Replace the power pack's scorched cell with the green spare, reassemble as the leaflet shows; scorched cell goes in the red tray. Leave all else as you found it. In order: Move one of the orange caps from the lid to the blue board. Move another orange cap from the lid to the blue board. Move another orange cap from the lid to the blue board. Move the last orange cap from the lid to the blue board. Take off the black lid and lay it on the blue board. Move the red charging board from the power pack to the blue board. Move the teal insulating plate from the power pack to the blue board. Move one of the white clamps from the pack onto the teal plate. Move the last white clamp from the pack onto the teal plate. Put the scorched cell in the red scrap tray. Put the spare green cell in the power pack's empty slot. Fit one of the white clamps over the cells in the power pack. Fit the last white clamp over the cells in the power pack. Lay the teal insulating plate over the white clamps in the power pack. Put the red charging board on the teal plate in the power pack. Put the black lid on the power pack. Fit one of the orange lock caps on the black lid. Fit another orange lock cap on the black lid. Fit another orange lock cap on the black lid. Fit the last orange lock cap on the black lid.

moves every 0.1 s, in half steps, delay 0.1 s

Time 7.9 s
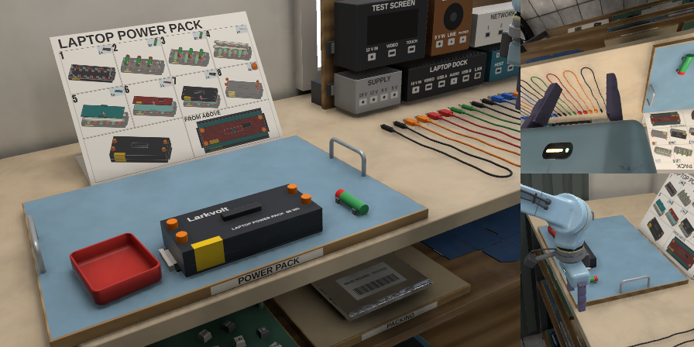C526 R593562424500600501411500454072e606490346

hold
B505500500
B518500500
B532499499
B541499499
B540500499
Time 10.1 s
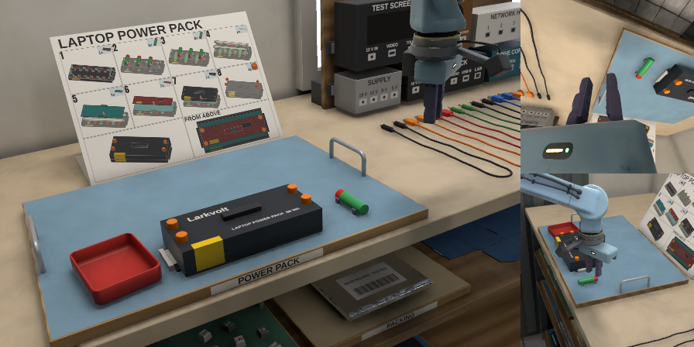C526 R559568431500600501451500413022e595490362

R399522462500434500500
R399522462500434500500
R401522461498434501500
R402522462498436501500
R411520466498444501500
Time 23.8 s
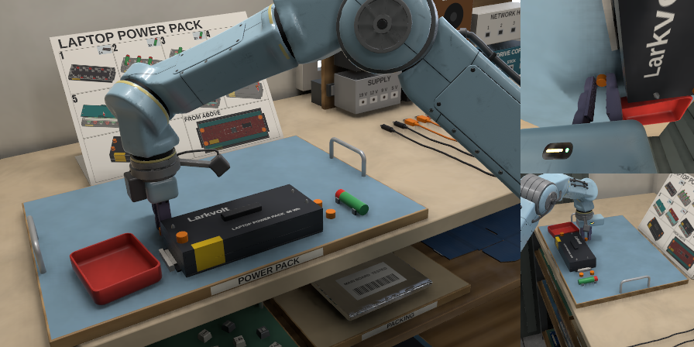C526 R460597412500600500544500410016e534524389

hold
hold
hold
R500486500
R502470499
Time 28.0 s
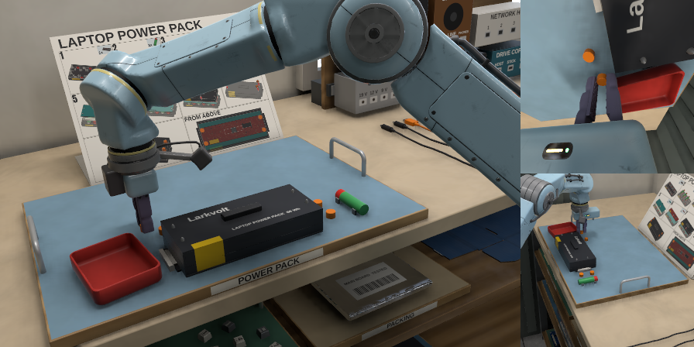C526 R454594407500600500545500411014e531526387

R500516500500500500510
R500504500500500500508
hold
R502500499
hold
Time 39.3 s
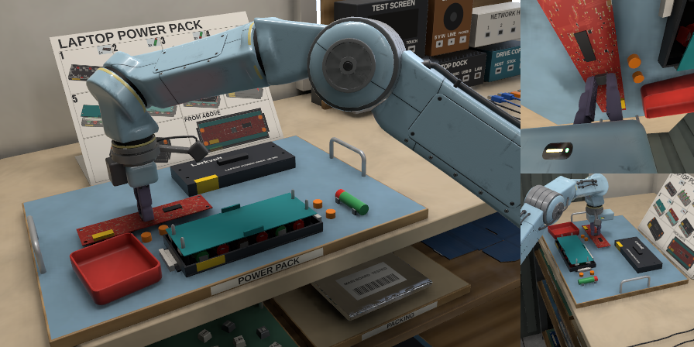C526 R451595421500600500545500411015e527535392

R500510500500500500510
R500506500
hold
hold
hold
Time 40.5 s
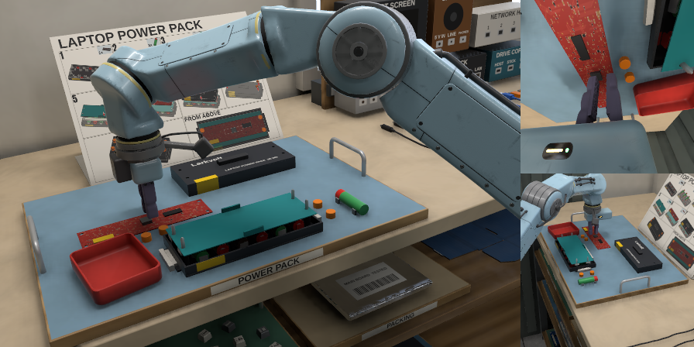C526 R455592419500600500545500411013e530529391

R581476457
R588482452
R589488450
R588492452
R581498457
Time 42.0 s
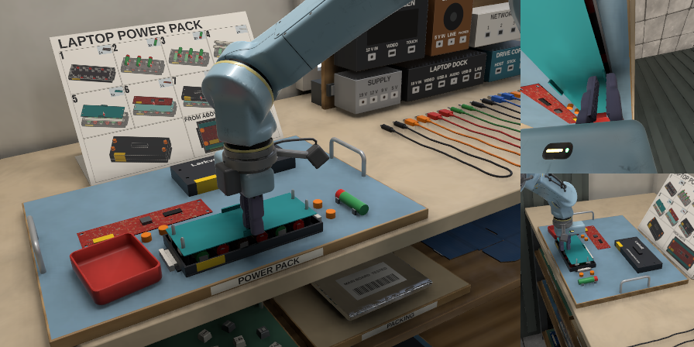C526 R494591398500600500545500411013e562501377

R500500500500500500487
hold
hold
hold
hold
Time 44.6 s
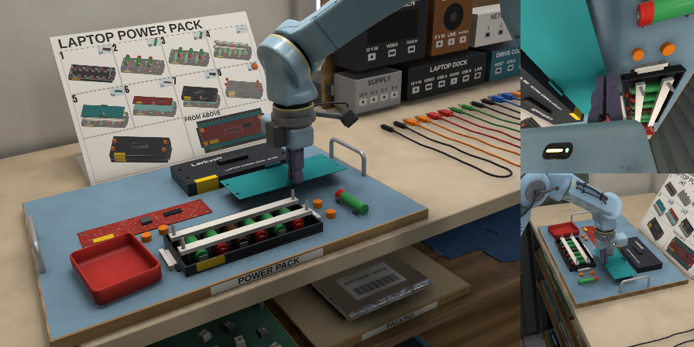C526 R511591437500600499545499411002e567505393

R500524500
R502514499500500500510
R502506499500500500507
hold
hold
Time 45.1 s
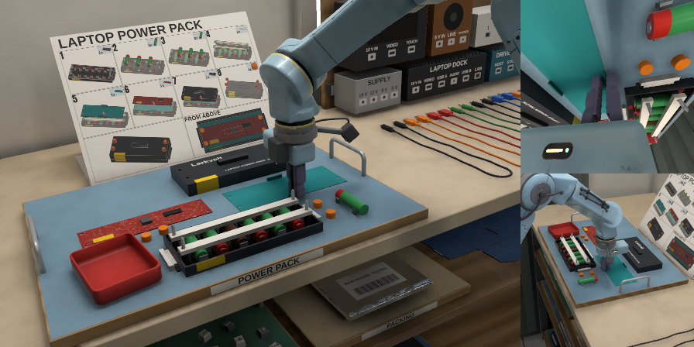C526 R511598438500600500545500411008e566506395

hold
hold
R500486497
R499470496500500500509
R490458485
R478454474
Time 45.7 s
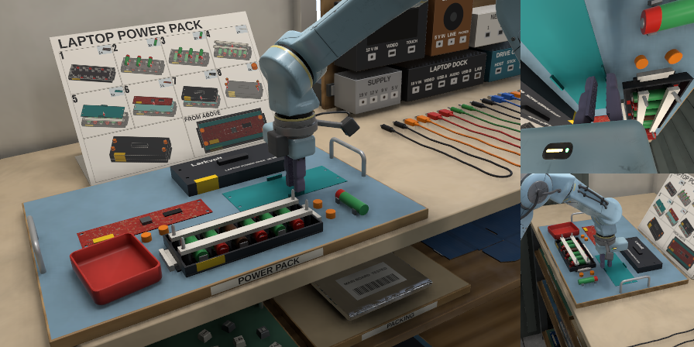C526 R511594437500600500545500411019e567505394

R461454454
R449460441
R440476430
R438492430
R443508433
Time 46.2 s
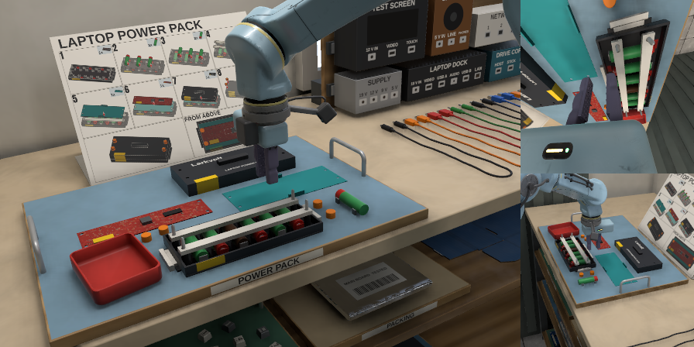C526 R498584422500600500545500411022e565503386

R449518441
R462522456
R477526473
R490524488
R496522495
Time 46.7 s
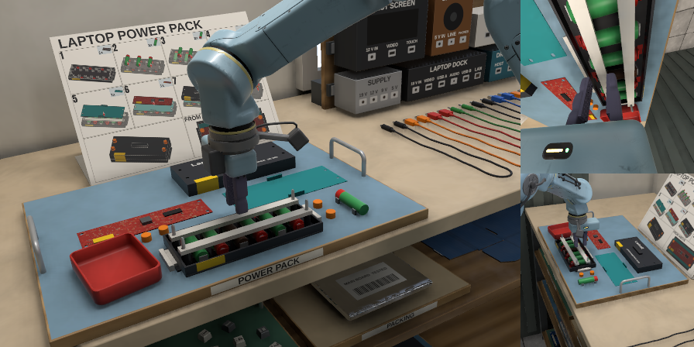C526 R488589410500600500545500411022e557505383

R498516501
R498510504
hold
hold
R500500500500500500478
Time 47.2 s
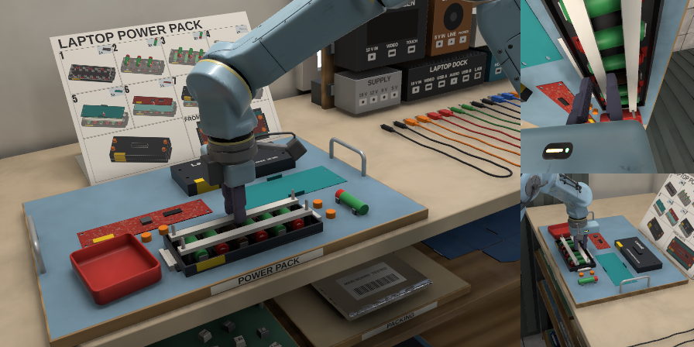C526 R488592410500600499545500411022e556506384

hold
hold
hold
hold
hold
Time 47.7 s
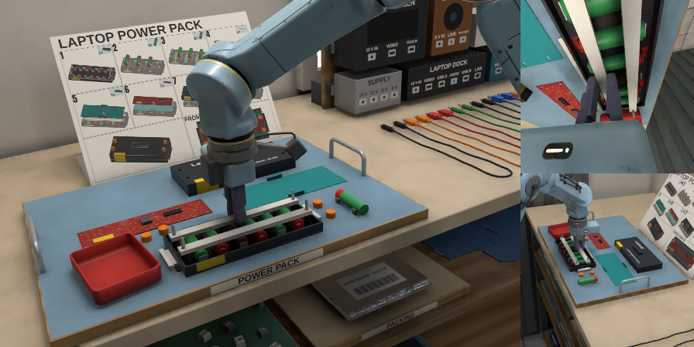C526 R488592410500600500545500411013e556506384

hold
hold
R500488500
R501476502
R501468502
R500466503
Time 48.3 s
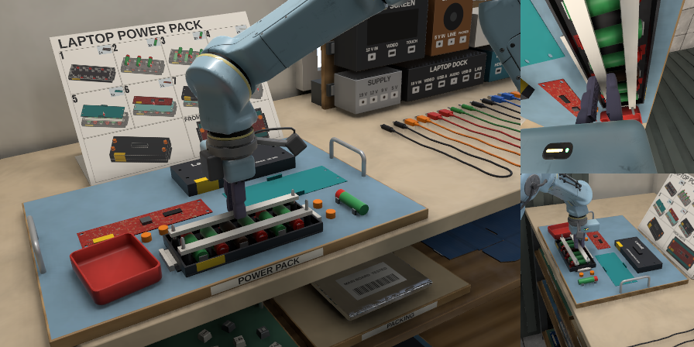C526 R488590410500600500545500411013e556506384

R503474516
R511488535
R519502560
R525512579
R528520592
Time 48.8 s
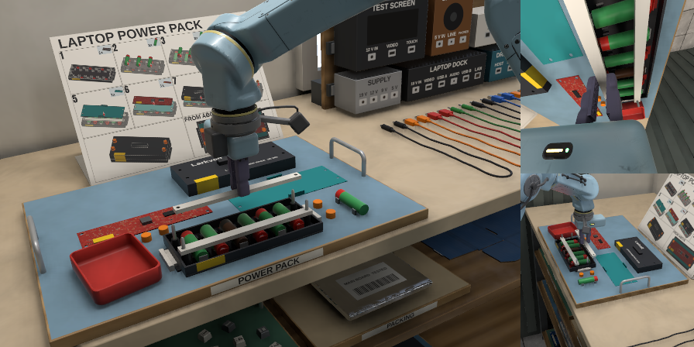C526 R490585418500600500545500411013e558505386

R529524596
R528526589
R526528577
R518528555
R511528535
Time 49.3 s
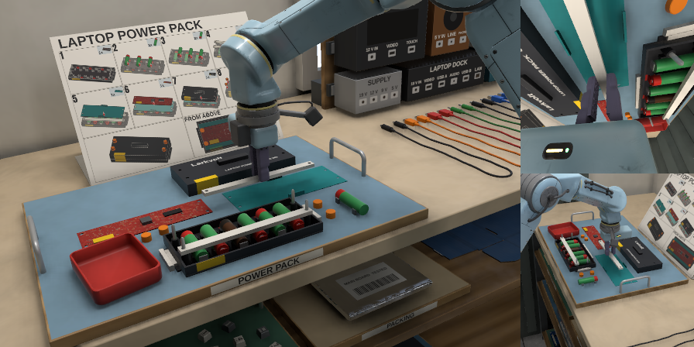C526 R497590440500600499545499411013e559511398

R504524517
R501518504
R500514500
R499510498500500500510
hold
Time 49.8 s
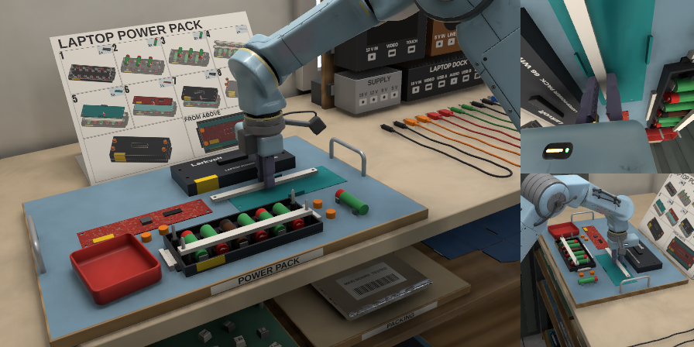C526 R499597446500600500545499411013e558514402

R502502499
hold
R500500500
hold
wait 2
R500488497
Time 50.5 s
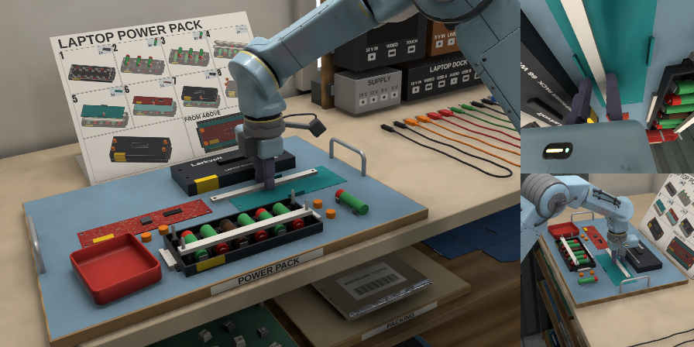C526 R499598446500600500545499411023e558514402

R500478494
R499474483
R496476467
R492478441
R489482423
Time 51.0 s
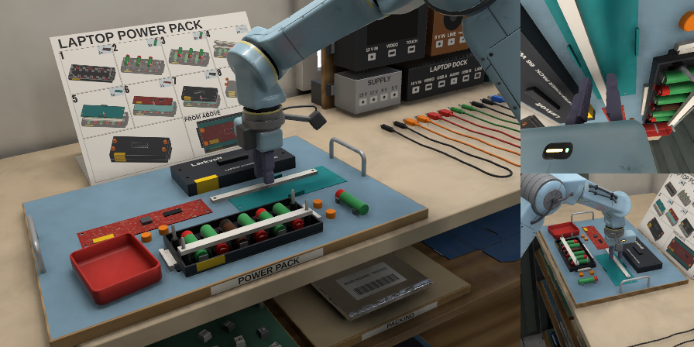C526 R499593442500600500545500411023e559511399

R486484412
R485486408
R486490407
R486494407
R487498414
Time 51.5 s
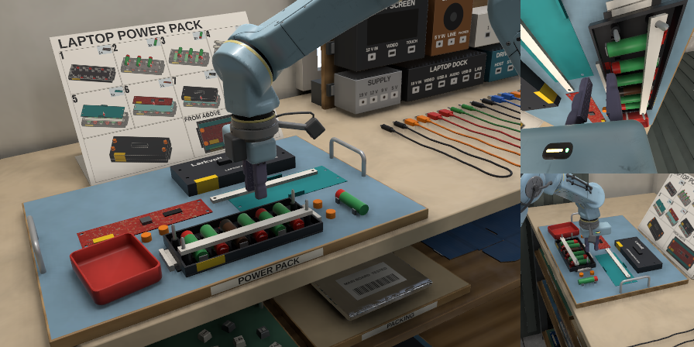C526 R495589419500600500545500411023e561504386

R489502425
R492506444500500500500
R494508465
R498512486
R499514496
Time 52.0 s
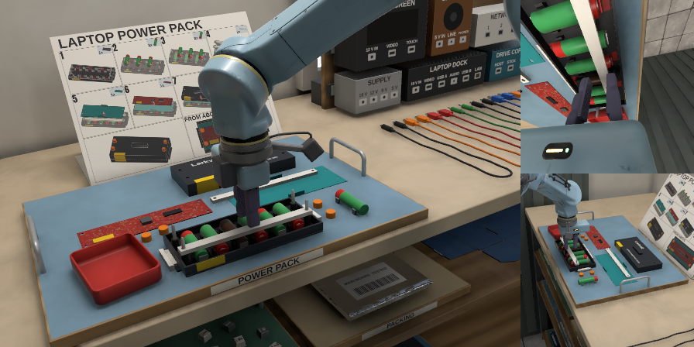C526 R493590401500600500545500411023e561502379

R498512501
R498508504
hold
R500502503
R500502500500500500477
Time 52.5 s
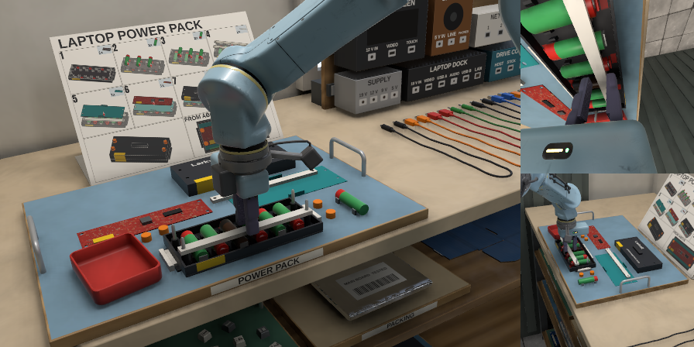C526 R492592401500600500545500411023e560503380

hold
R500500500
hold
hold
hold
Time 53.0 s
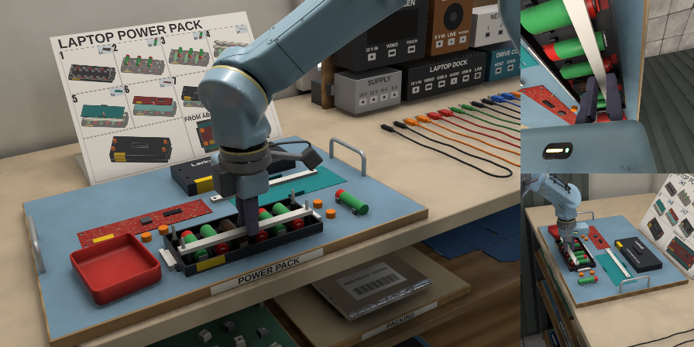C526 R492593401500600500545500411013e560503380

hold
hold
R500488500
R500476500
R500468500
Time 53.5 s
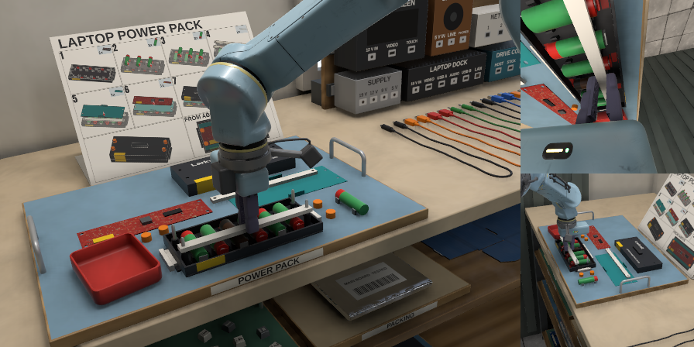C526 R492591401500600500545500411013e560502380

R500466503
R504470517
R511478535
R517488559
R523496580
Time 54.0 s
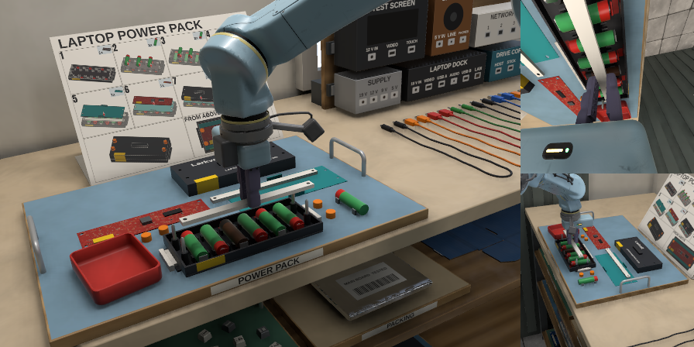C526 R494583407500600500545500411013e563501379

R529508593
R532518596
R527528590
R523534580
R518538555
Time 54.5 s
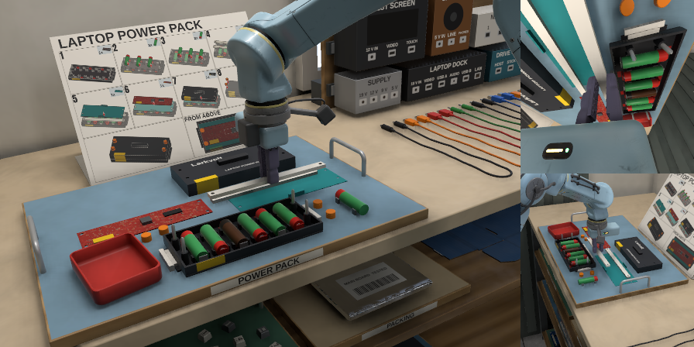C526 R500587429500600499545499411013e564505390

R511538535
R506534516
R502530506
R499522498
R499512498500500500510
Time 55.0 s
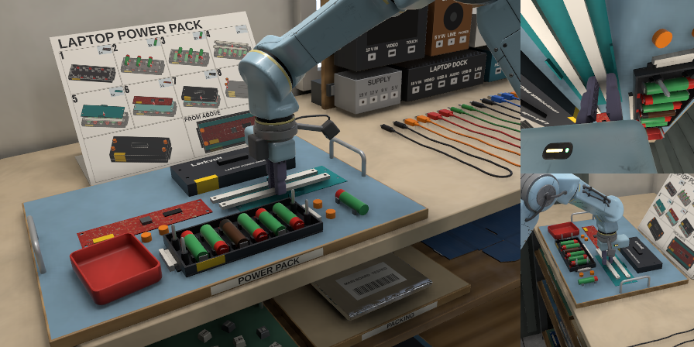C526 R503597438500600500545500411013e562509396

hold
R500502500
hold
hold
hold
R500488497
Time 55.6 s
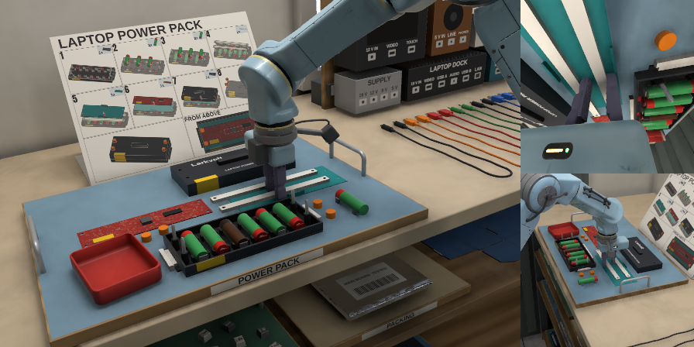C526 R503598438500600500545500411023e562509397

R500474494500500500540
R497468484500500500540
R491468471500500500540
R483474449500500500540
R477482433
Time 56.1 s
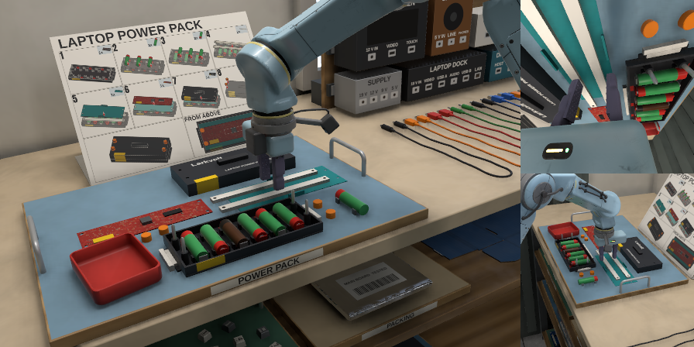C526 R502592434500600500545500411044e563507393

R472490424
R471494420
R472498418
R472500418
R473500426
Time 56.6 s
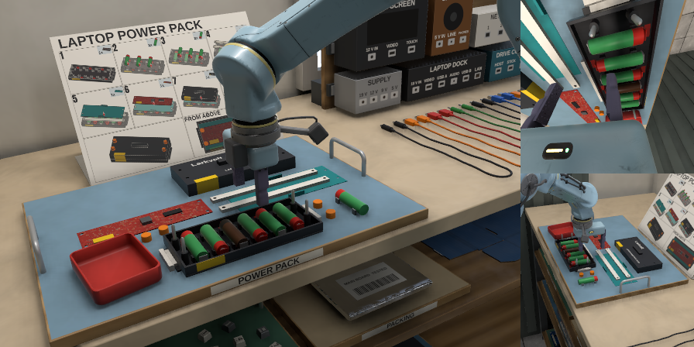C526 R495589414500600500545500411071e562503384

R477502436
R483504452
R490504469
R495502485
hold
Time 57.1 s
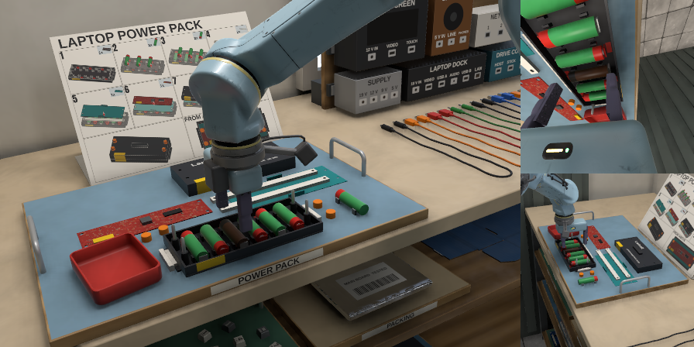C526 R490590399500600500545500411071e559502378

hold
R500514500
R497526500e486506499
R497524503
R498510504
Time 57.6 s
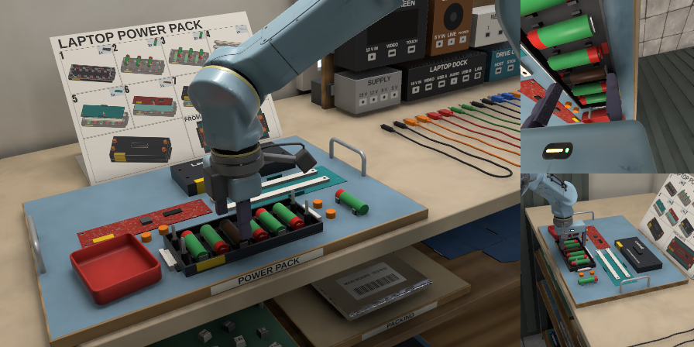C526 R489593398500600499545500410071e558503378

hold
R498500501
R500500500500500500482
hold
R500500500
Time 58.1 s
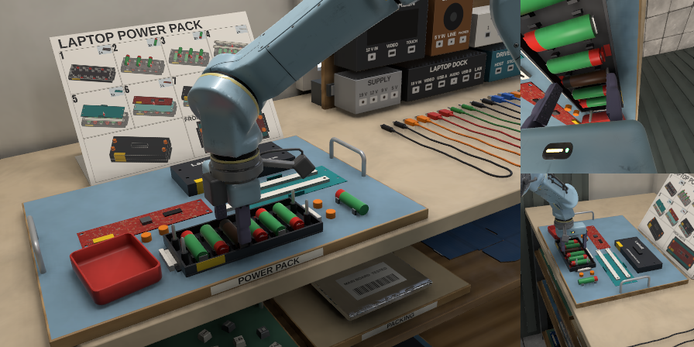C526 R489594398500600499545500411071e557503379

hold
hold
hold
hold
hold
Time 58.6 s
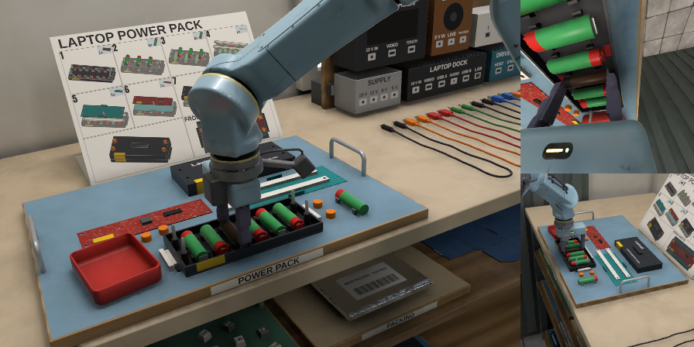C526 R489594398500600499545500410064e557503379

R500490500
R500480500
R500470500
R497468500
R485468495500504500500
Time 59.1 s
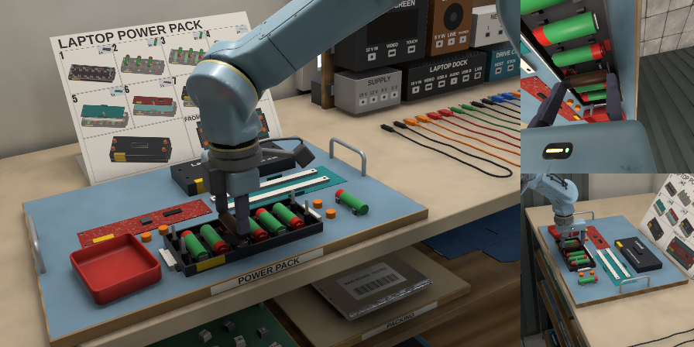C526 R489589398500600500545500410064e558502378

R467468486500510500500
R446470477502518499500
R429474469502522499500
R416482464500526500500
R412492462500530500500
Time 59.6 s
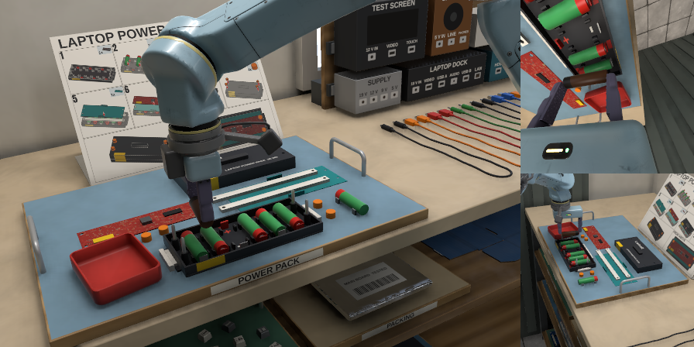C526 R478582394500600500534500406064e553505376

R411502460500530500500
R412510459500528500500
R420516465500526500500
R429522469500522500500
R449522478501516502500
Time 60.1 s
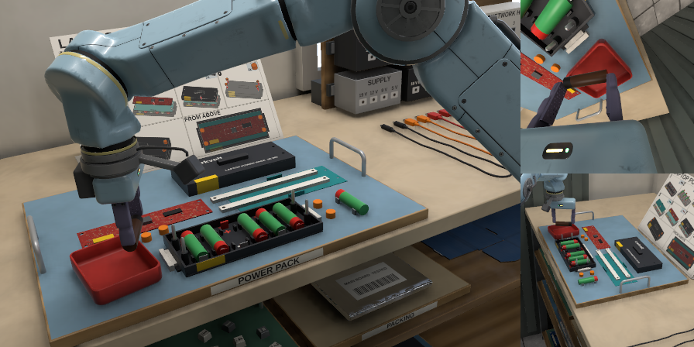C526 R455582383501600500507500400064e534517372

R470518486501510502500
R486510493
R496504498
hold
hold
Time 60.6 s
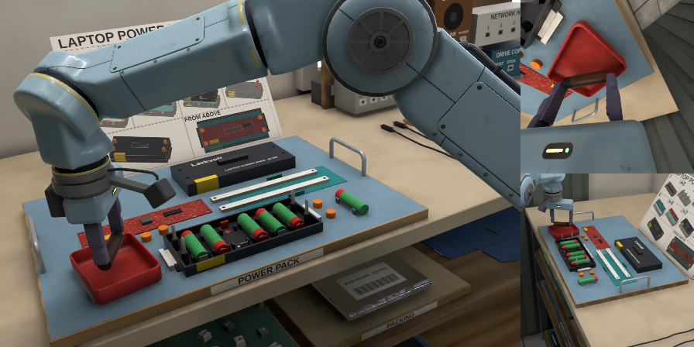C526 R447586380500600500499500400064e527524370

R498512501
R500524503
R500532503
R500532500
R499524498
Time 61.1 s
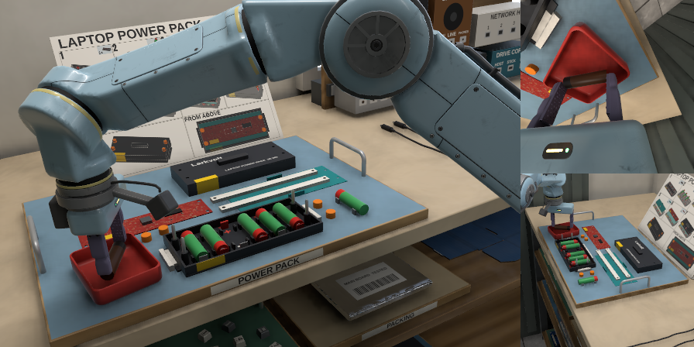C526 R447590380500600500499500400064e526525370

R500514500500500500510
R502504499
hold
hold
hold
hold
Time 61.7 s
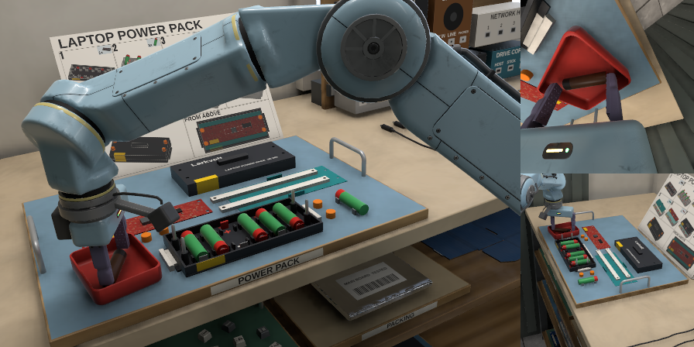C526 R447594380500600500499500400072e526525371

R499488498
R502474499
R517468504500498500500
R536470514500494500500
R559472526498492501500
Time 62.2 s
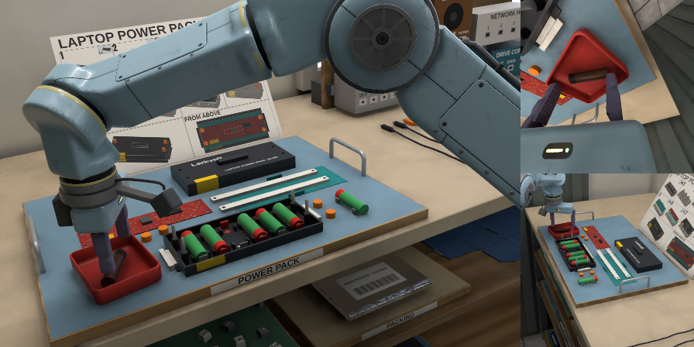C526 R449589380500600500500500400072e527523370

R577474534498488501500
R591478538500486500500
R596484542500484500500
R597490543499484498500
R596492542499486498500
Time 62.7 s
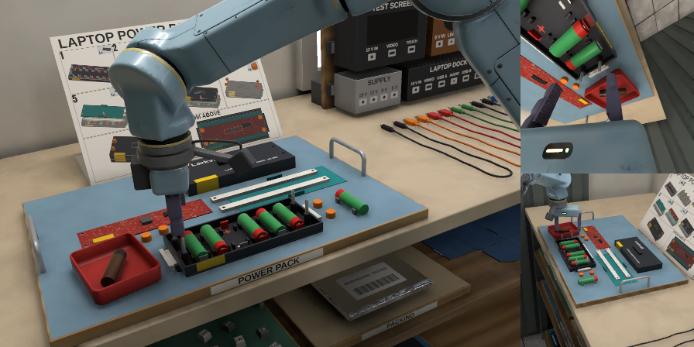C526 R472583390499600500513500401072e546509374

R598494540502484499500
R596496542500484500500
R594500543500484500500
R599502545500484500500
R596502539500486500500
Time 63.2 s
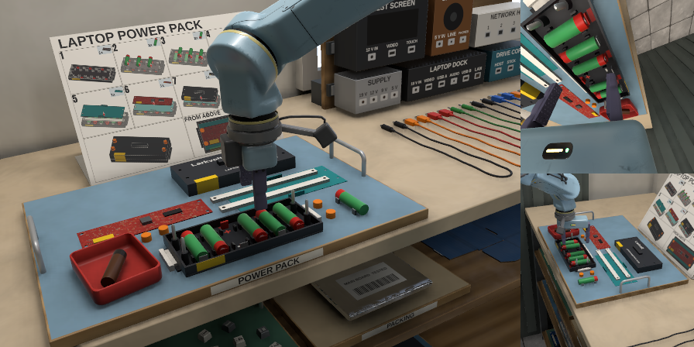C526 R499583402500600500527500404072e565499375

R595506540500486500500
R596510542502484499500
R596516542502484499500
R588520538500486500500
R580524535499490498500
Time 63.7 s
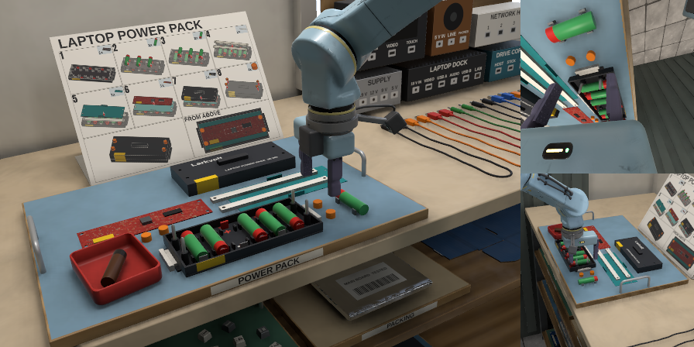C526 R524586413500600500541500409072e580494372

R558524524499492498500
R534522515500494500500
R516512507
hold
R500500500
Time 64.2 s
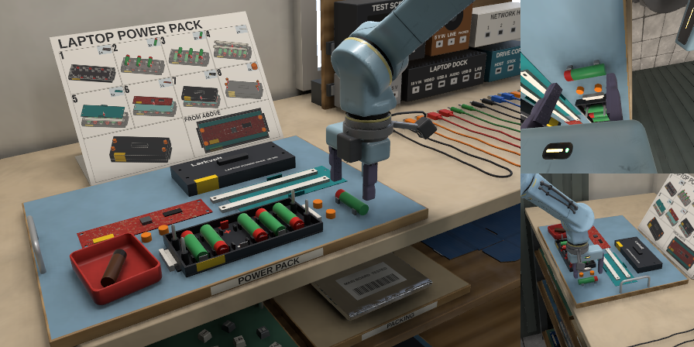C526 R536591418500600499546500411072e584493373

hold
R498502501
R498514501
R498524501
R498520501500502500500
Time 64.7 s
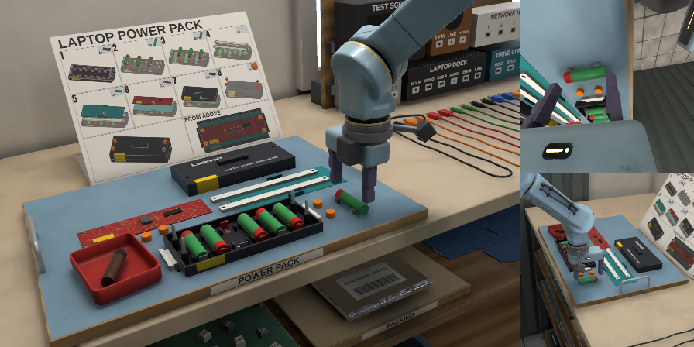C526 R535593418500600500546500411072e583493374

R497512503
hold
hold
R501500502500500500481
hold
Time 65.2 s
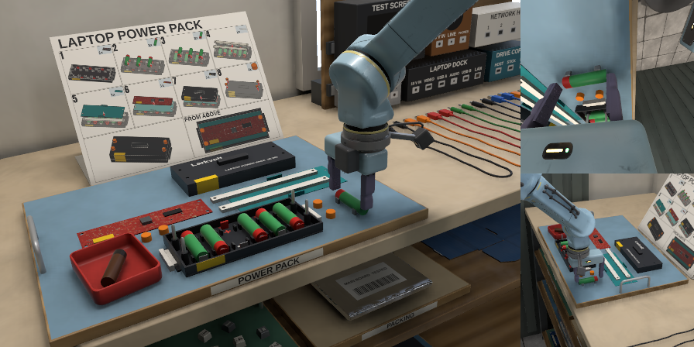C526 R535595418500600500545500411072e582494375

hold
hold
hold
hold
hold
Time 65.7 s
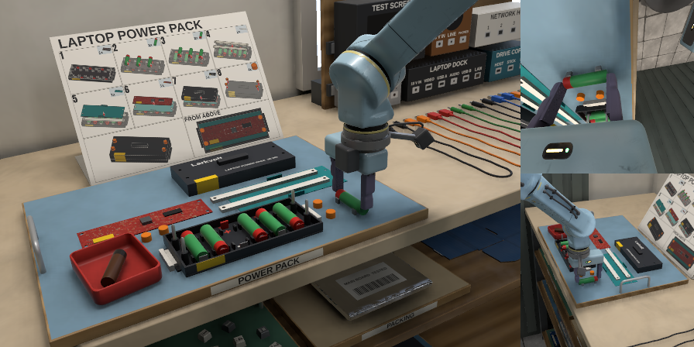C526 R535595419500600500545500411064e582494376

hold
R500486500
R496472498
R484458493
R466454485
R441452474
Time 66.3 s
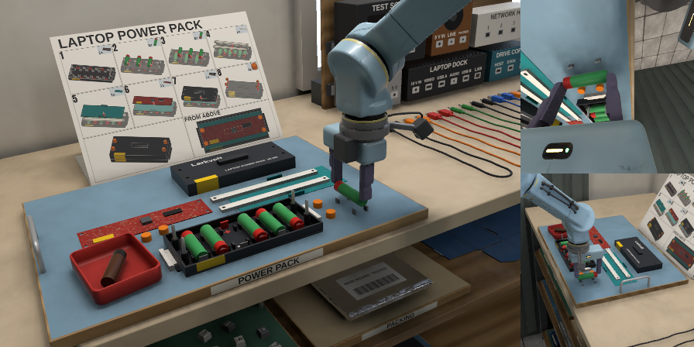C526 R534590418500600500545500411064e583493373

R422458467
R411474463
R407490459
R403504457
R404512458
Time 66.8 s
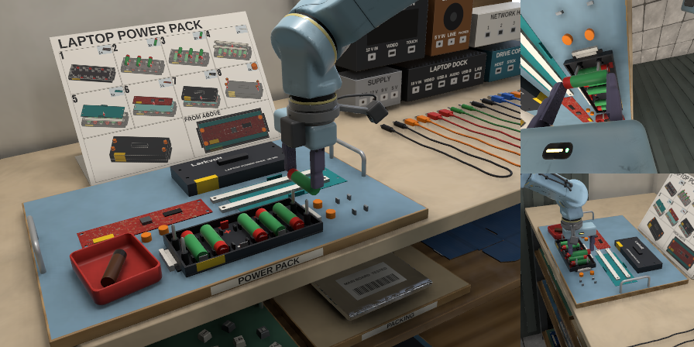C526 R513581409500600500545500411064e576495373

R412518462
R425522467
R445524476
R466524485
R484522493
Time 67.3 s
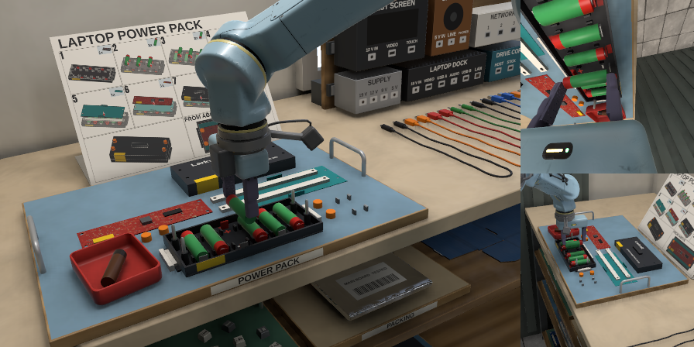C526 R491586400500600499545499411064e561501377

R496518498
R500510500
hold
hold
hold
R500504500
